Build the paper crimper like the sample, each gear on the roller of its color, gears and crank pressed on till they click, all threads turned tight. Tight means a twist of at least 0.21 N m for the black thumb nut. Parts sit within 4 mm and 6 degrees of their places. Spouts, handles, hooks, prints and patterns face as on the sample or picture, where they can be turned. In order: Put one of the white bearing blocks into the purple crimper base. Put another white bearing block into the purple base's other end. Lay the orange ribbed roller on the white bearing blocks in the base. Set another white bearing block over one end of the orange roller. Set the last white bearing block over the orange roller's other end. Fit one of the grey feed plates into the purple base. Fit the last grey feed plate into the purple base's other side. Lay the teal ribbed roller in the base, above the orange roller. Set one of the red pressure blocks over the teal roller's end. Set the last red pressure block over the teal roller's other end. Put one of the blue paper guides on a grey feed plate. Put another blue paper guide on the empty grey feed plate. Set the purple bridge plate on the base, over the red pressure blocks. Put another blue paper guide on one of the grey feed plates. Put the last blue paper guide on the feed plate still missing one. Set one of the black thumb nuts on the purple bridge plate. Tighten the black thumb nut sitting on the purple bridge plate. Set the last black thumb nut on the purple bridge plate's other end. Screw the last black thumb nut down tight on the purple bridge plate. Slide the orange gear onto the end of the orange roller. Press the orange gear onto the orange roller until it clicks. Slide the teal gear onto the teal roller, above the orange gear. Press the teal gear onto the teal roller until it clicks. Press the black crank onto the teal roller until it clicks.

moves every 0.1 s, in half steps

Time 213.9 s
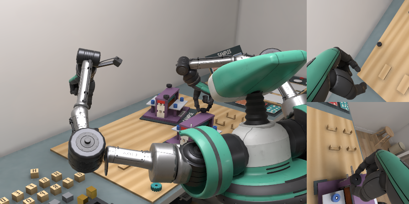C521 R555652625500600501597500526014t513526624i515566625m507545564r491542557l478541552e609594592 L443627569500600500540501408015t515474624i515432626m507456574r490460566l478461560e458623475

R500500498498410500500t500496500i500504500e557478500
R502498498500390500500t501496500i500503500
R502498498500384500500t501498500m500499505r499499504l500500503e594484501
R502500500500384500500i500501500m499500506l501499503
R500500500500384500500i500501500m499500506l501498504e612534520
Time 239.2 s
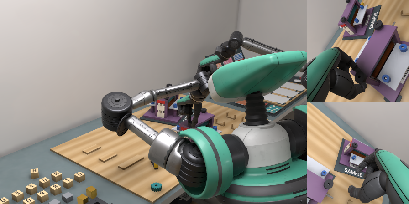C521 R557627633500600500420500560020t515522624i515571625m507543574r490540566l479540559e654605595 L538652590499600501535501406011t515473624i515437625m507455563r490457556l478458551e474615523

L500500500500518500500t501488497i501510497
L502500498498540498500t501490498i501509498
L502500498498570498500t500492498i501507498
L502502498498596498500t500494499i501506498
L500502498500608500500t500496499i501505498r500500501e470546461
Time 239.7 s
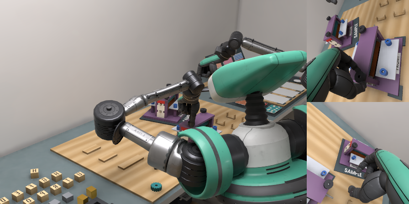C521 R557627633500600500420500560020t515522624i515571625m507543574r490540566l479540559e654605595 L538652590499600499491499400012t516472624i515435626m507455563r490457556l478458551e468622517

L500500500500610500500m500500502r500500502l501501502
L500500500500610498500t500494499i501509498
L500502500500610498500t500488497i502515496
L500500500500610498500t501479493i504523492
L500500500500610500500t501479493m499500499r500500499l500500499e532524555
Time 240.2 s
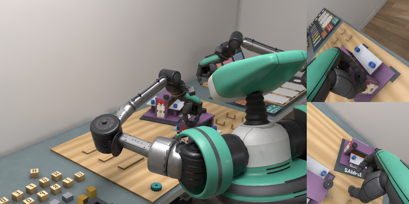C521 R557627633500600500420500560020t515522624i515571625m507543574r490540566l479540559e654605595 L538652590499600500413499450011t516471624i515436625m507455565r490457558l478459553e468632519

L500500500500610500500t501482494i504520493
L500500498500610500500t500485496i503517495m500500498r500499498l500499498
L500500498500610500500t500487496i502516495e564500571
L500500498500610500500t500489497i501514496
L500500500500610500500t500492498i501512497e569458559
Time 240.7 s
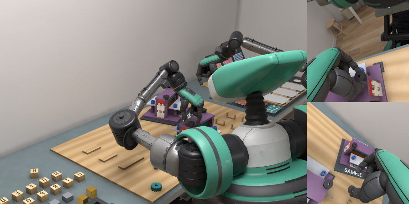C521 R557627633500600500420500560020t515522624i515571625m507543574r490540566l479540559e654605595 L538652590500600500410500543011t516471624i515436625m507455563r490457556l478458551e482634536

L500500500500608500500t500494499i501509498e564428544
L502500500500600502500t500495499i501507498e563394526
L502500500500592500500t500496499i501506498m500500501l500500501e569374510
Re500500500 L500500500500574500500t499498499i500503499e569382500
L498500500500552500500t499499500i500499500m500500499l500500499e560414496
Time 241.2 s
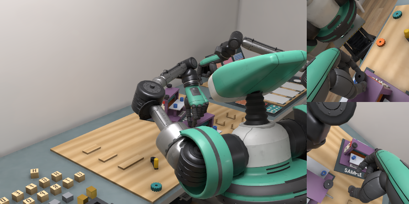C521 R557627633500600500420500560020t515522624i515571625m507543574r490540566l479540559e654605595 L539652589500600500471500596012t516473624i515435625m507455563r490457556l478458551e499609542

L498500500500520500500t499500500i500499500m500500499l500500499e533452493
L498500500500486500500t499501500i500498500
L498500500500444500500t499502500i500498500e461514488
L498502500500410500500t500504500i500497500e423536473
L498500498502390500500t500503500i500496500m500501505r500502503l500500501e404538459
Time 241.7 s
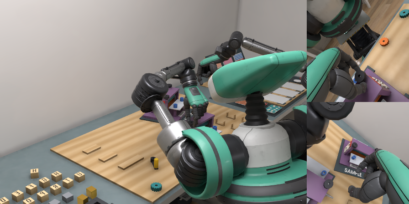C521 R557627633500600500420500560020t515522624i515571625m507543574r490540566l479540559e654606595 L539653590499600500449499586016t515475624i515432625m507455562r490457556l477458550e496606539

Re500500500 L500500498500384500500m500501506r500501503l501502505e400540443
L500498498500382500500m500500506r500502506l501502507e405544436
L500498500502382500500m499500506r500501503l501501504
L500496500502382500500m499500506
L502498498502382500500m500501504r500500502l500500502e448470407
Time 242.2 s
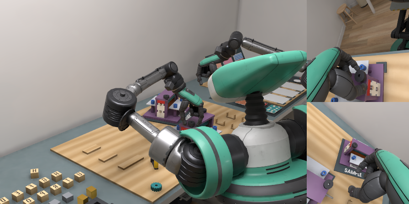C521 R557627633500600500420500560020t515522624i515571625m507543574r490540566l479540559e654605595 L538653590498600500400498502019t515477624i515428625m506457572r490459561l478460556e474612522

L502498498502382500500m500500502
L500498498504384499500t500501500i500501500e489434418
L502496500504388499500r500500502l501500501
L502496498502394500500r500500502e538402445
L502500498502398500500
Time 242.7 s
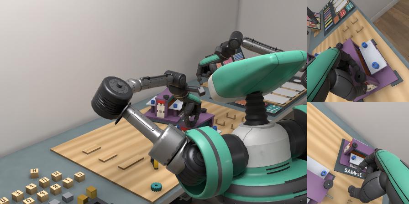C521 R557627633500600500420500560020t515522624i515571625m507543574r490540566l479540559e654605595 L539652590499600499444499417019t515477624i515429625m506457574r490459564l478460559e474595504

L500500500502398502500r500501501l500501501
L500500500500396502500r500501501e570432504
L500498500500392502500e550472537
L500498502502394502500t500498500i500504500e533502561
L500498502502416502500t500496500i500505500l501500500e521514563
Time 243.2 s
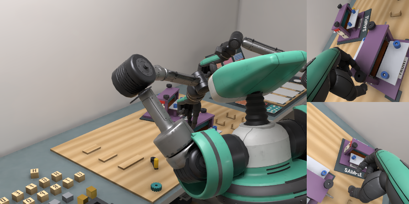C521 R557627633500600500420500560020t515522624i515571625m507543574r490540566l479540559e654605595 L538652590500600500531500405019t515477624i515429626m506457574r490460566l478461560e488581507

L502500500500448502500i500506500e504524550
L502498500500490500500t500496500e475540530
L500500500500530500500t499500500e447556509
L498500498500570500500t501489497i502513496m500500499r500500499l500500499
L500500498500598500500t502477493i504523491m500500497r500500497l500500497
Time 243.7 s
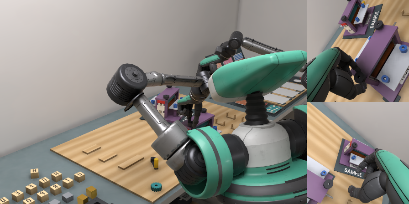C521 R557627633500600500420500560020t515522624i515571625m507543574r490540566l479540559e654605595 L539652590500600500530500405012t515473624i515435625m506457574r490460566l479461560e480592512

L500500498500610500500t503472490i505528488l501500497
L500500500500610500500t502473490m500500497r500500497e446570474
L500500500500608498500i505528488m500500497r500500497l501499497
L500498500500608498500t500476491i504525490m500500497e465598519
L500500500500610498500t500479493i504522492m500500497r500500497l500500498
